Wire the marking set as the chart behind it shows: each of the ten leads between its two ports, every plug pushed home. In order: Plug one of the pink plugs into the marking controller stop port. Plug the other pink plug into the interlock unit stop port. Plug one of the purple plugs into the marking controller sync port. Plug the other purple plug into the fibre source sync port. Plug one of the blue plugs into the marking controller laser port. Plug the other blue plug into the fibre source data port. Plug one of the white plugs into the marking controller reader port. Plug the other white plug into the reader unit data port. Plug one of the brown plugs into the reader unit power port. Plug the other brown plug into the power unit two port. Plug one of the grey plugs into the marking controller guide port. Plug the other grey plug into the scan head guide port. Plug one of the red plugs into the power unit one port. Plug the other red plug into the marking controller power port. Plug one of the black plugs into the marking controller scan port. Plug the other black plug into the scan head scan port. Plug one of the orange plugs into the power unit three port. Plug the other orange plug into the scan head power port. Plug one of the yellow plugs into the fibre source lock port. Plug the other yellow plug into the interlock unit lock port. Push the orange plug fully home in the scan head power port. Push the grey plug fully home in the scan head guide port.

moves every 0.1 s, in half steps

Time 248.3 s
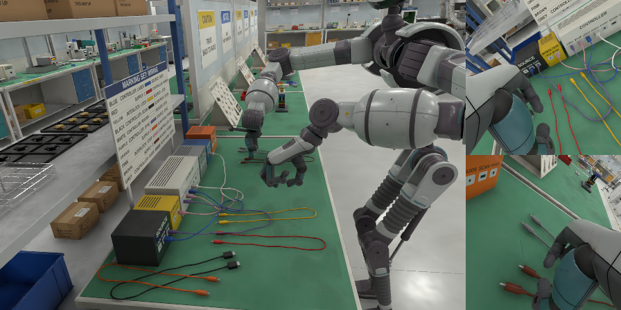C524 R517667615500600501515499599010t524537633i526580635m509554593e561567676 L534629463500600499600500503010t524464633i526420635m509446593e653559398

R499520504
R499528504499500502500
R499526504
R499520504
R499512502
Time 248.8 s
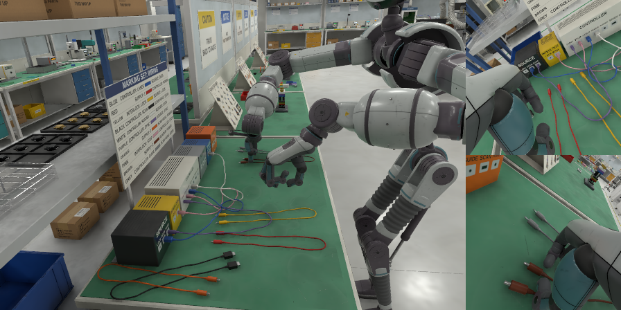C524 R516673616499600500515500599010t524537633i526580635m509554593e562570675 L534629463500600499600500503010t524464633i526420635m509446593e653559398

R500506500
R500502500
hold
hold
R500502500
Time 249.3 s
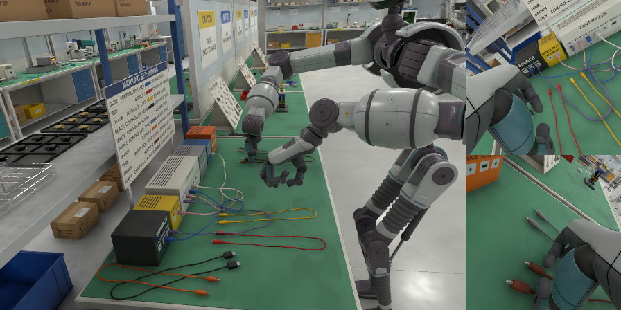C524 R516674616499600500515500599010t524537633i526580635m509554593e562571675 L534629463500600499600500503010t524464633i526420635m509446593e653559398

hold
R500502500
Ri500500501
hold
Rt500500501
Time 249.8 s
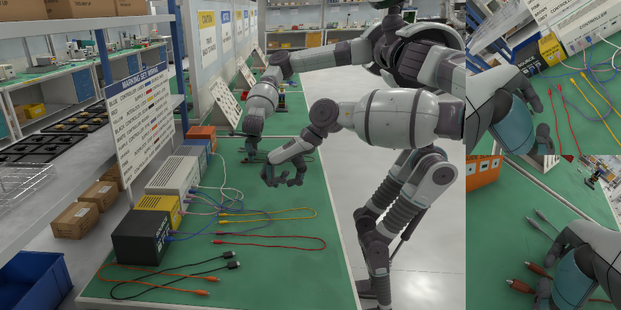C524 R516674616499600500515500599010t524537633i526579635m509554593e562571675 L534629463500600499600500503010t524464633i526420635m509446593e653559398

hold
Rt500501500i500499500
Rt500504500i501495500 L500500500
Rt500505499
Rt500504500i501495501
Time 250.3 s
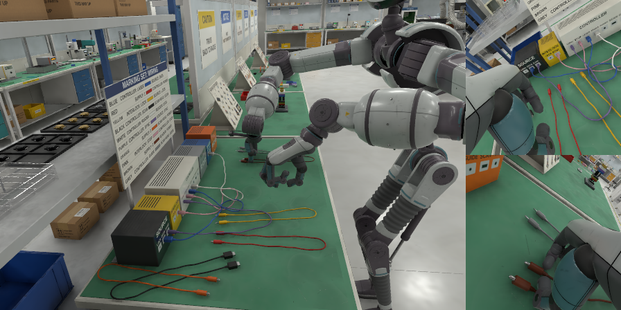C524 R516674616499600500515500599005t524539633i527576635m509554593e562571675 L534629463500600499600500503010t524464633i526420635m509446593e653559398

Rt500503500i500496501
Rt500502500i500496500
Rt500503500i500495500
Rt500504500i501495500
Rt500504500i501496501
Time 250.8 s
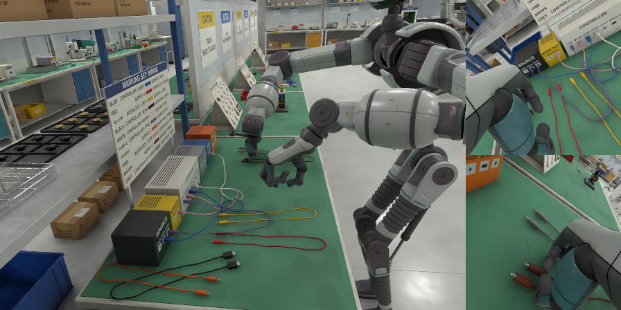C524 R516674616499600500515500599000t524544634i528568635m509554593e562571675 L534629463500600499600500503010t524464633i526420635m509446593e653559398

Rt500504499i501496500
Rt500502499i500498499m500500499
Rt500504498i500496498m500500497
Rt501507497i501494497m500499496
Rm500500496
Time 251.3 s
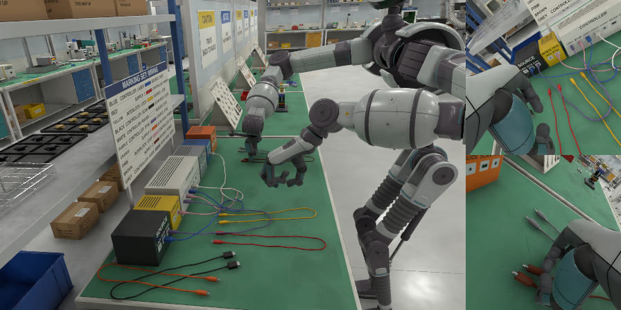C524 R516674616499600500515500599000t524546633i528566635m509554590e562571675 L534629463500600499600500503010t524464633i526420635m509446593e653559398

Rm500500496
R500492500m500500496
R497480501500502500500m500500496
R490460503498502499500i501494497m500500496e500474506
R481444503496504500500e500464511
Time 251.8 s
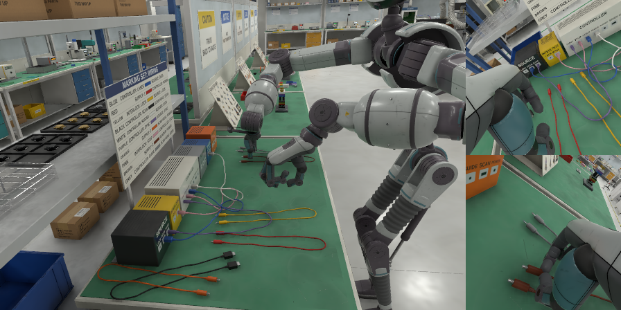C524 R515668616499600500516501599000t524546633i528566635m509554584e562569676 L534629463500600499600500503010t524464633i526420635m509446593e653559398

R453442509489512500500m500500496e503468514
R428458514483518500500e502484512
R419474515480518501500e502496505
R428492512482516501500m500501498e500504500
R449498510487512501500
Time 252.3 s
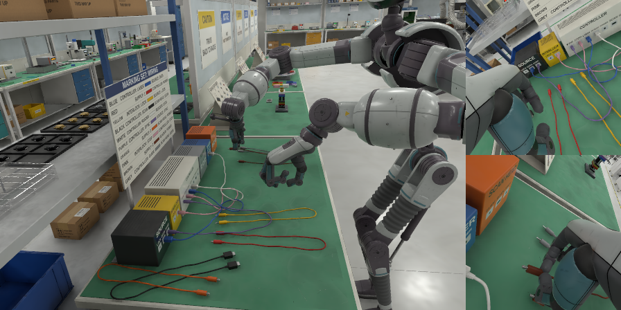C524 R498660618498599486530514594000t524546633i528566635m509554580e562565678 L534629463500600499600500503010t524464633i526420635m509446593e653559398

R470500505493508501500
R487498501497504503500
R496498500
hold
hold
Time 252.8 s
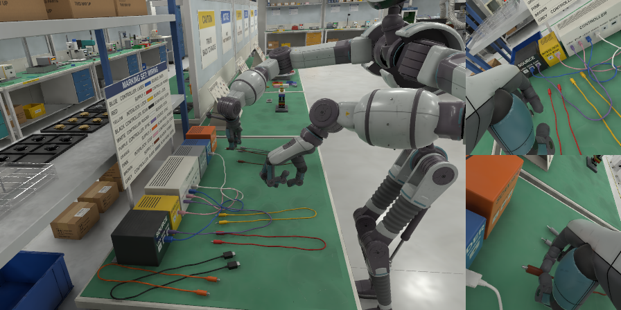C524 R495660619496599483532517593000t524546633i528566635m509555579e562565678 L534629463500600499600500503010t524464633i526420635m509446593e653559398

R491502501
R480506503
R465510505
R458512509501502503500
R458510509
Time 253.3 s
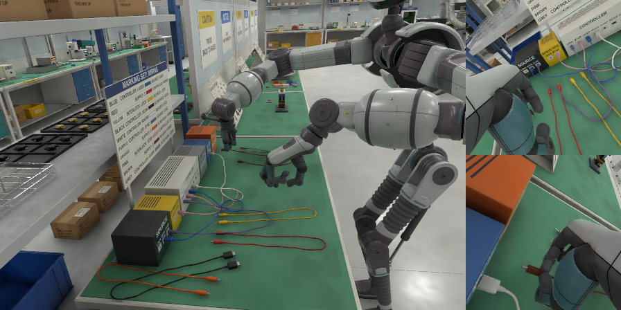C524 R488662620496599484533517593000t524546633i528566635m509555579e561567674 L534629463500600499600500503010t524464633i526420635m509446593e653559398

R465510507500500504500
R477506504
R486504503e495496491
hold
hold
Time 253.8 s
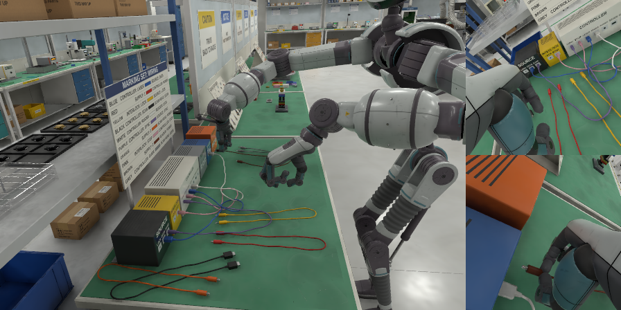C524 R483663621494599484532517593000t524546633i528566635m509555579e559567671 L534629463500600499600500503010t524464633i526420635m509446593e653559398

hold
hold
R495500502
R488500502500502500500
R481502503
R477502504
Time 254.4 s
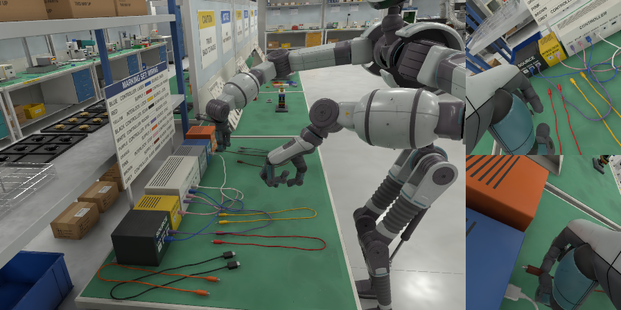C524 R481663621494598484533517593000t524546633i528566635m509555579e559568670 L534629463500600499600500503010t524464633i526420635m509446593e653559398

R475500503
R477500504
R483500504499500502500
R488500502
hold
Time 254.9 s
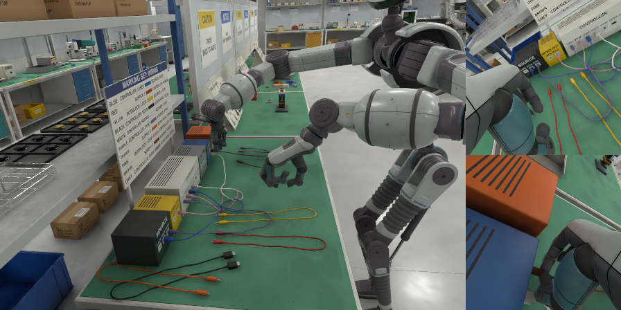C524 R476663622494598483533518593000t523546633i528566635m509555579e558568667 L534629463500600499600500503010t524464633i526420635m509446593e653559398

R496500500
hold
hold
R490500503t502509495i501491495m500501500
R484500502t502511495i501490494
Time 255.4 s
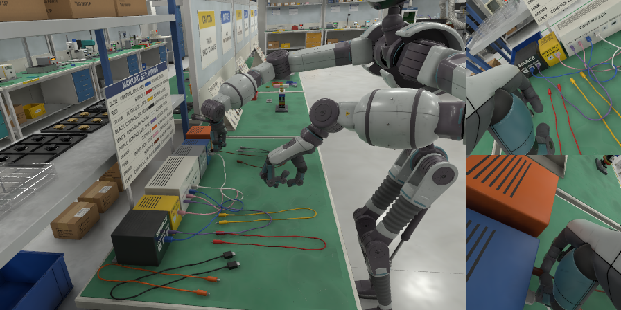C524 R475663622493598483533518593000t523547633i528566635m509555579e557569667 L534629463500600499600500503010t524464633i526420635m509446593e653559398

R480500503
R477500504i502489494
hold
hold
hold
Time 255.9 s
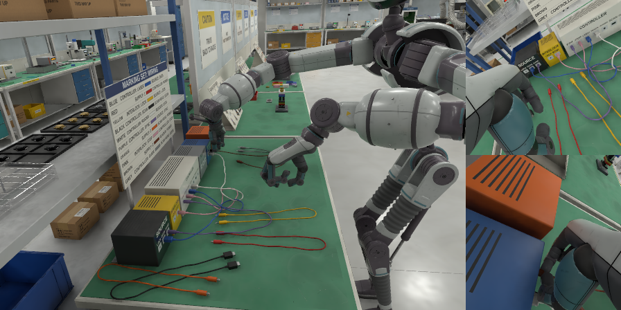C524 R474663622493598483533518593000t521548632i527567636m509556579e557569665 L534628463500600499600500503010t524464633i526420635m509446593e653559398

hold
R496502500
R503502499
R503502499
R502502501
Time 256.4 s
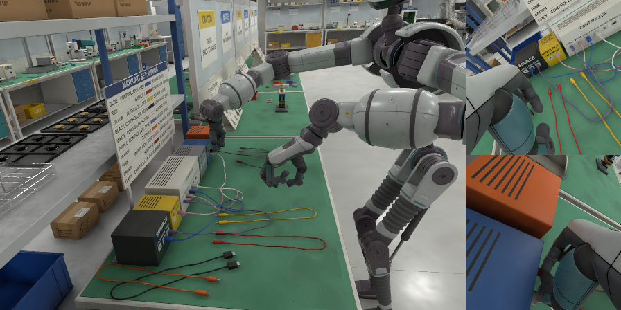C524 R474663622493598483533518593000t523548633i528566635m509556579e557569666 L534629463500600499600500503010t524464633i526420635m509446593e653559398

hold
hold
hold
R500500500t502505497i501495496m500499503
Rt501496500i499506499m500500507e498492495
Rt501490500i498513500m500499512
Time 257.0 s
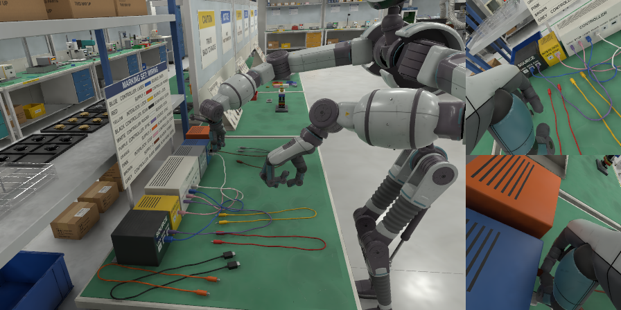C524 R474663622494598483533518593000t523546632i528567634m509555582e557569666 L534629463501600499600500503010t524464633i526420635m509446593e653559398

Rt501490501i498514501m500499510
Rt501491501m499500507
Rt501492501i500503500
Rt501493502m500500501
R499500497 L499502504
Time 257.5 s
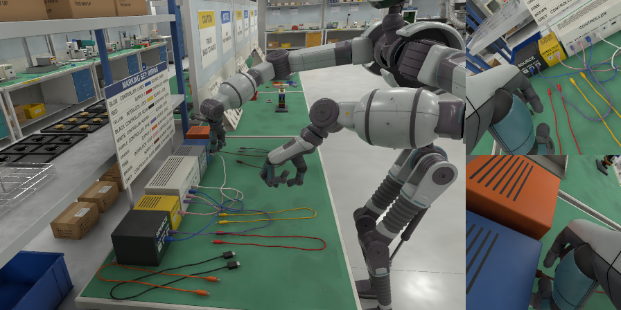C524 R475663623493598483533518593010t524537632i526580635m508555593e557568666 L534629463500600499600500503010t524464633i526420635m509446593e653558398

R501492496 L495506524500496500500
R506482496 L491510550500490500500
R519462495505500498500t500499501 L483514586500482500500
R541446495508500497500t500503500 L477518611500478500500
R569446494516498493500e505462526 L476522624500476500500
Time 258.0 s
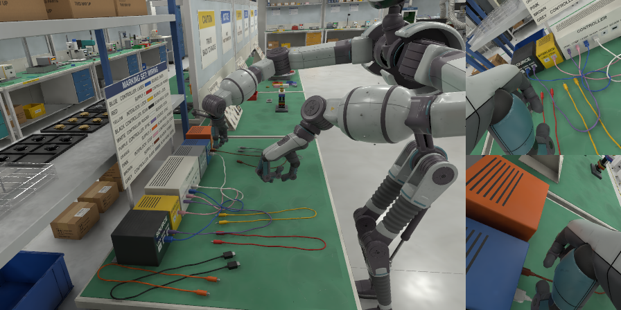C524 R479655621494599486533515593014t525534634i526580635m509554593e558564669 L531632479501600499599500514010t524464633i526420635m509446593e634553399

R596458498523496492500t500503499e507464526 L478522625500476500500
R603462518523484492500e518460546 L479520621500476500500
R597454548515472495500e537452575 L479518617500476500500e324470578
R589450573508462497500e555446600 L479520617500476500500e331478593
R583448588503458497500e571444613 L479520621500476500500e338488607
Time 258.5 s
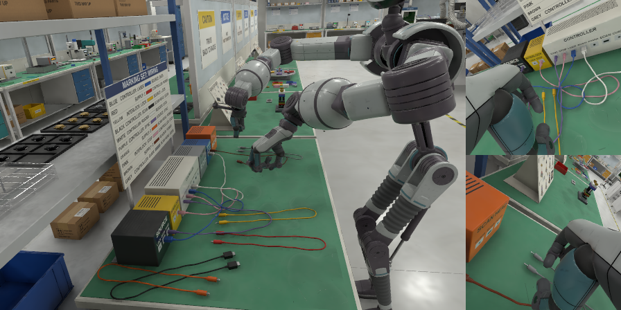C524 R503644629498600501516500599011t525536633i526580635m509554593e565552685 L525637509501600500593499536010t524464633i526420635m509446593e589546416

R579446592499454497500e586444619 L480522625500476500500e348498620
R578444594499452497500e600444620 L478522625500476500500e361508631
R580442595501452498500e615448615 L478522625500476500500e373514639
R581444593501454498500e629458613 L478522625500474500500e389522643
R579444592498454499500e644466608 L480520625500476500500e406528643
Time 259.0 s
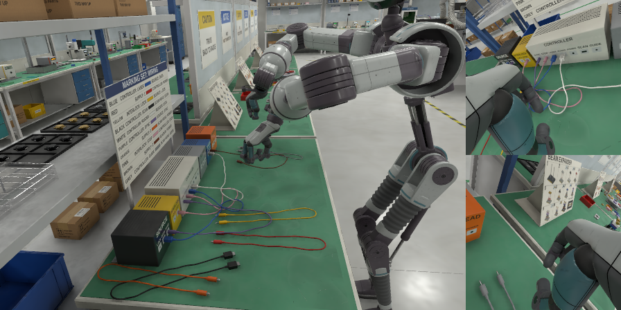C524 R522631651499600501477499597011t525536633i526580635m509554593e592539716 L520643539501600500585499553010t524464633i526420635m509446593e554548450

R577444592498454499500e660476601 L478520623499476502500e422530639
R576448589501456498500e669492590 L481522617499476502500e436534632
R570448582500458500500e672504576 L481518611500478500500e450532624
R566454576500460500500e677520563 L482520605500480500500e461532618
R564454576500462500500e681534549 L480518602501480503500e470530613
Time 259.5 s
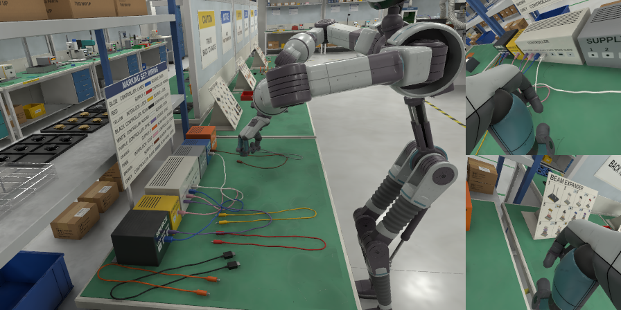C524 R543616676499600500438499578011t525536633i526580635m509554593e636538738 L514649572501600500570500572010t524464633i526420635m509446593e538557484

R564454576500462500500e682546535 L481516600501480503500e479530612
R564458576498462499500 L484520599500480500500e484534610
R563454575498462499500 L481520600500480500500e490532610
R563456575498462499500 L483532595502482501500e496538606
R566452578500458500500e658566477 L484556578501486503500e504546592
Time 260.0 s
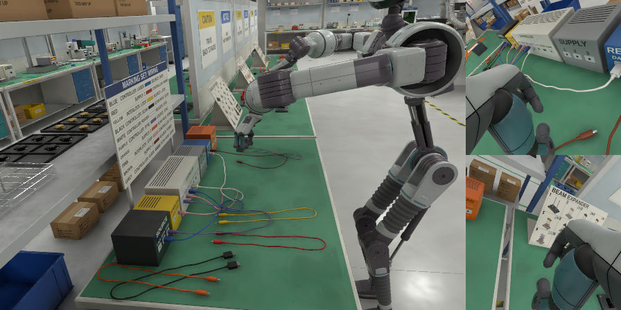C524 R559604695499600499415500553011t525536633i526580635m509554593e682553742 L509654598501600500556499583010t524464633i526420635m509446593e534565513

R566454578500460500500e640560468 L488576556501490503500e509554575
R553462562500468500500 L494570530501494503500e508546544
R532474539500480500500 L496548509e506528517
R515490517501490498500 L497526497
hold
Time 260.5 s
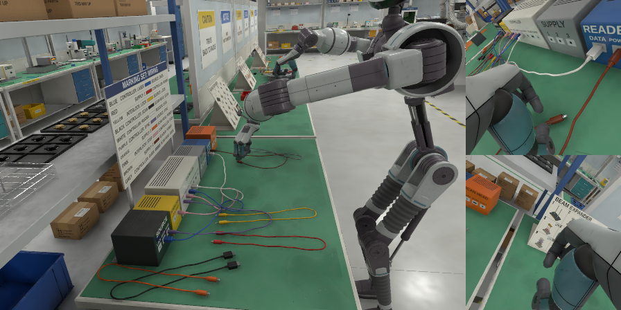C524 R571596708499600500405499531011t525536633i526580635m509554593e704563736 L507668606499600500551500586010t524464633i526420635m509446593e536575524

hold
hold
R500500500
hold
L500506500
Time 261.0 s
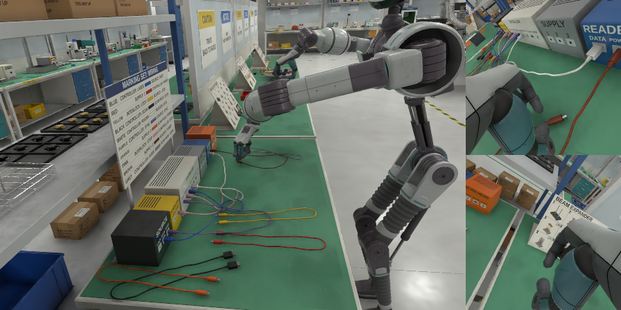C524 R571596708500600500405500531011t525536633i526580635m509554593e704563736 L507669605499600501551500586010t524464633i526420635m509446593e536575524

L501518498499500497500
L501526498
L501530498
L500524500500498500500
L501516498
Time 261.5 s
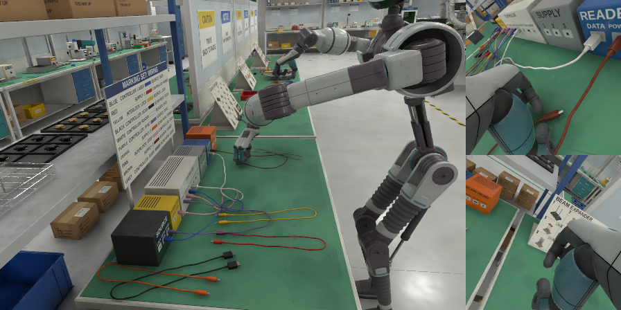C524 R571596708500600500405500531011t525536633i526580635m509554593e704563736 L507674605501600500551500586010t524464633i526420635m509446593e536579525

L499508497
hold
L500502500
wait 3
Li500502500
Lt500497500i501505500
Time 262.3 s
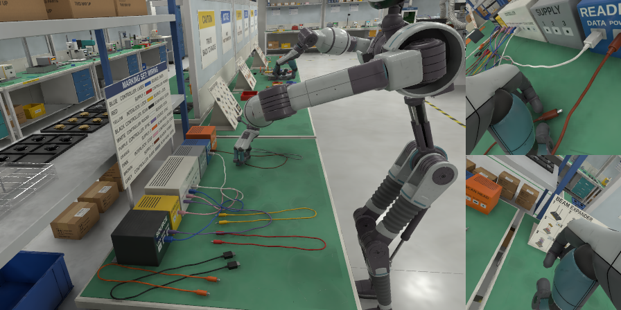C524 R571596708500600500405500531011t525536633i526580635m509554593e704563736 L507675605500600500550500586010t524464633i526420635m509446593e537579525

hold
Lt500496500i501504500
Li500504500
Lt500497500i500504500
Lt500497500i500504500
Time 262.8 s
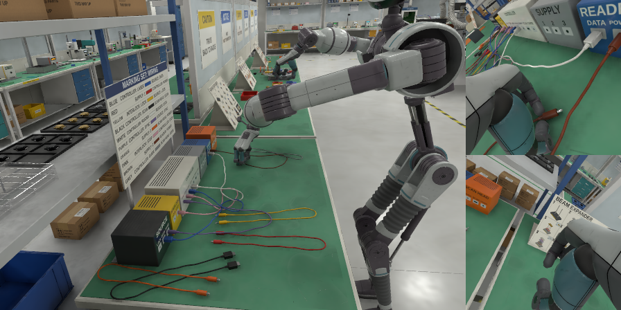C524 R571596708500600500405500531011t525536633i526580635m509554593e704563736 L507676605501600500550500586002t524459633i527428635m509446593e537579525

Lt500496500i501504500
Lt500496500i501504500
Lt500496500i501504500
Lt500501500i499500500
L500500500t500499499i500501499m500500499
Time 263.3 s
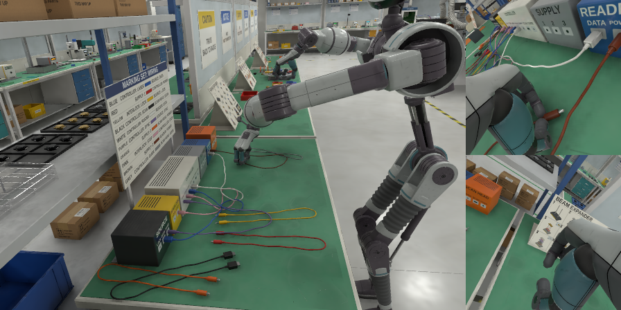C524 R571596708500600500405500531011t525536633i526580635m509554593e704563736 L507676605501600500550500586000t524455633i528432635m509446593e537579525

Lt500496498i500503498m500501496
Lt501495497i501504497
L500498500t501494498i501505498m500500496
L500492500t501497499i501503499m500500496
L500482500t500499500i500501500m500500496
